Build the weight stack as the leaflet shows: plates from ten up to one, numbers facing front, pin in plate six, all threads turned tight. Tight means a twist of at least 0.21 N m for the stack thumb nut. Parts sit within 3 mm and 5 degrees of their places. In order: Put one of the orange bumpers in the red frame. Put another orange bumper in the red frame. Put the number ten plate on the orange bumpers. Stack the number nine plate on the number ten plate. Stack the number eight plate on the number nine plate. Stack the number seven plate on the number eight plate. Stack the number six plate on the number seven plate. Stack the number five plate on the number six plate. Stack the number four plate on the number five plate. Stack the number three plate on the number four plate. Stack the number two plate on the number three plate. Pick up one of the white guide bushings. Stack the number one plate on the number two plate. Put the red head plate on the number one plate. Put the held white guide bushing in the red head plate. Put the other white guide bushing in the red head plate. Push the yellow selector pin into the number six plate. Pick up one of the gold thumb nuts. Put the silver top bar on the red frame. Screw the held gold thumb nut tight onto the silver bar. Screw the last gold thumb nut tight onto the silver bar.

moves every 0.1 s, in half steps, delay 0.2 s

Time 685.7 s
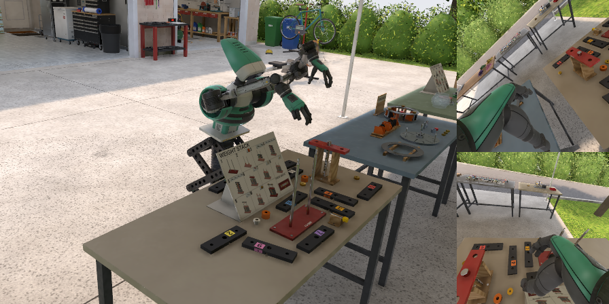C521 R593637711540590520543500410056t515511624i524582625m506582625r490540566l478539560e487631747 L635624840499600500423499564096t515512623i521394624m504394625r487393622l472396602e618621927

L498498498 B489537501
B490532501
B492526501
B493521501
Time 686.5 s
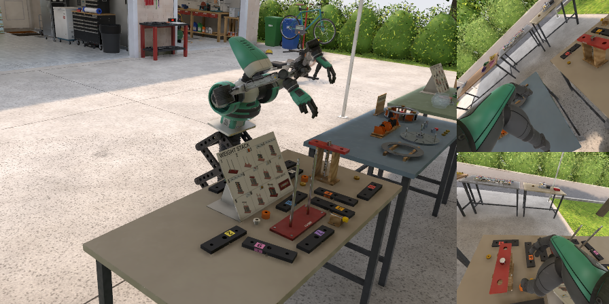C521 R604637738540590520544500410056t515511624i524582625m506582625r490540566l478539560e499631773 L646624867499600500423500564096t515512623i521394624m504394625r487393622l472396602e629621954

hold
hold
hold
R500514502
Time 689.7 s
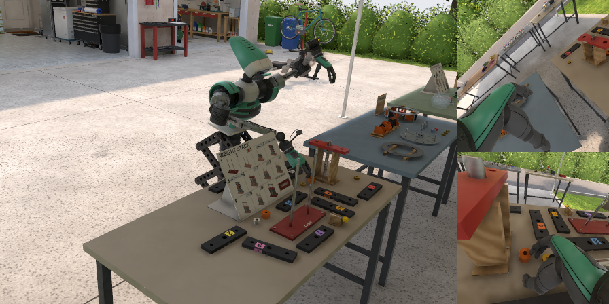C521 R607717733539590520544501410045t515519624i524578625m506579625r490540565l479539559e496655770 L646624867499600500423499564096t515512623i521394624m504394625r487393622l472396602e629621954

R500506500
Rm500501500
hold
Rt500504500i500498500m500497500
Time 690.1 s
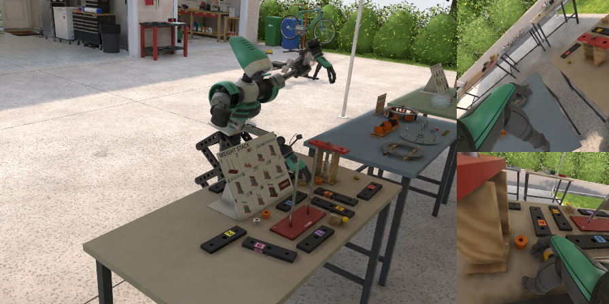C521 R607721733539590519544500410049t515515625i523578625m506579625r490540566l479539560e497658770 L646624867499600500423499564096t515512623i521394624m504394625r487393622l472396602e629621954

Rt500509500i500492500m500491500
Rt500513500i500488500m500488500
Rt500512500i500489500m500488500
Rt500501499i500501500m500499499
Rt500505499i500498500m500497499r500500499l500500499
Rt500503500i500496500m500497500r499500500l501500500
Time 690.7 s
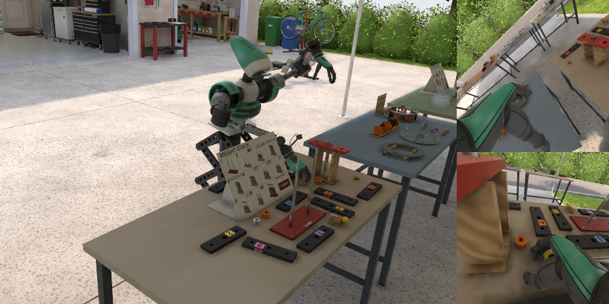C521 R607721733539590519544500410026t515526625i523568625m506567626r490540566l479539560e497658770 L646624867499600500423499564096t515512623i521394624m504394625r487393622l472396602e629621954

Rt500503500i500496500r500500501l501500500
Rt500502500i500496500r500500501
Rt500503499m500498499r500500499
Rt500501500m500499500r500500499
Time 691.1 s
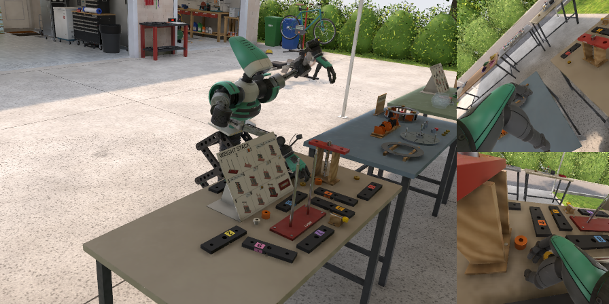C521 R607721733539590519544500410019t515530624i523564625m506563625r490540566l479539560e497658770 L646624867499600500423499564096t515512623i521394624m504394625r487393622l472396602e629621954

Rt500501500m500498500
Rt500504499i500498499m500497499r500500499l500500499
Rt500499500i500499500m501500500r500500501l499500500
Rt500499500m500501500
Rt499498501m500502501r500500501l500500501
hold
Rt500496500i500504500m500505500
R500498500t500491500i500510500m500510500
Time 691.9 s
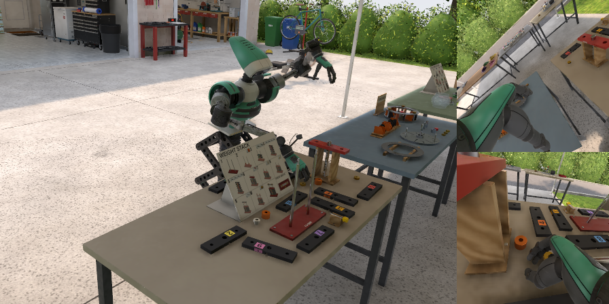C521 R607721733539590519544500410016t515531624i524562625m506562625r490540566l478539560e497658770 L646624867499600500423499564096t515512623i521394624m504394625r487393622l472396602e629621954

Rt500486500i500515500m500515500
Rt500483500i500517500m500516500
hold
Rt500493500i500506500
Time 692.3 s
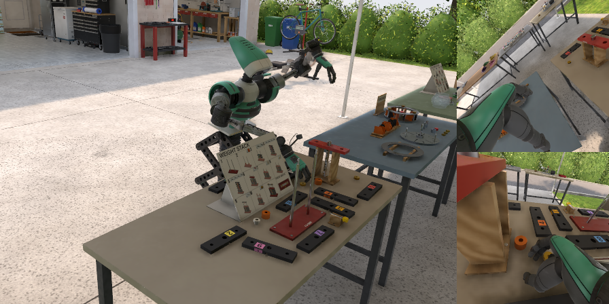C521 R607721733539590519544500410043t515518624i524576625m506576625r490540566l479539560e497658770 L646624867499600500423499564096t515512623i521394624m504394625r487393622l472396602e629621954

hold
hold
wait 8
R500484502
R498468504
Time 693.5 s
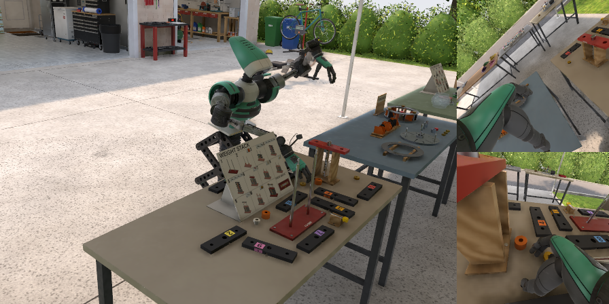C521 R607721733539590519544500410056t515511624i524582625m506582625r490540566l479539560e497658770 L646624867499600500423499564096t515512623i521394624m504394625r487393622l472396602e629621954

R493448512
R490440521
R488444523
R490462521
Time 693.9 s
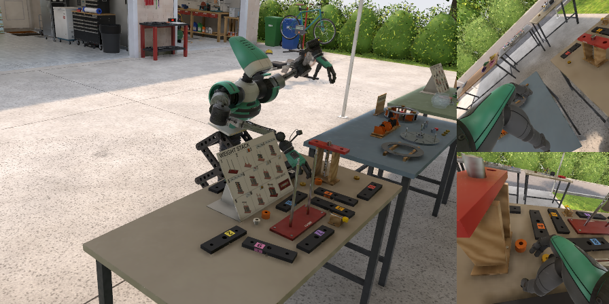C521 R606714734540590519544500410056t515511624i524582625m506582625r490540566l479539560e495656770 L646624867499600500423499564096t515512623i521394624m504394625r487393622l472396602e629621954

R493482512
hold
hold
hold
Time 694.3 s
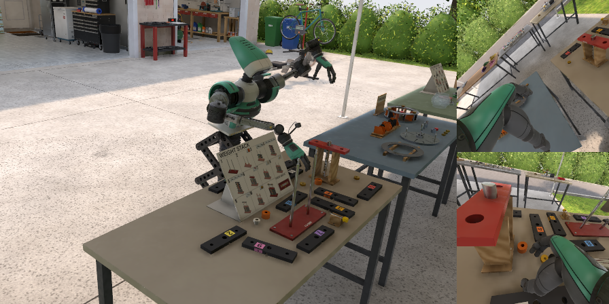C521 R605707738539590519544500410056t515511624i524582625m506582625r490540566l479539560e491653770 L646624867499600500423499564096t515512623i521394624m504394625r487393622l472396602e629621954

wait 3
R500484500
R500462500e498482500
R500430500
R498406498
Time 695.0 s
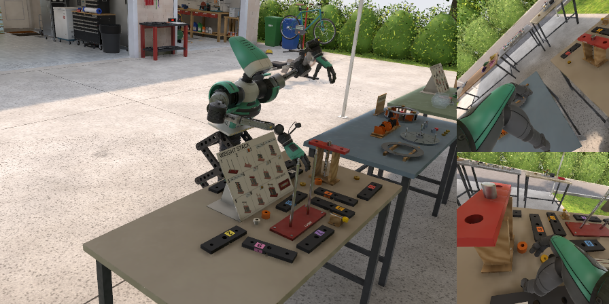C521 R605706738539590519544500410056t515511624i524582625m506582625r490540566l479539560e491653770 L646624867499600500423499564096t515512623i521394624m504394625r487393622l472396602e629621954

R490384493
R477374488
R460376477500502500500e473468506
R442388468e467470508
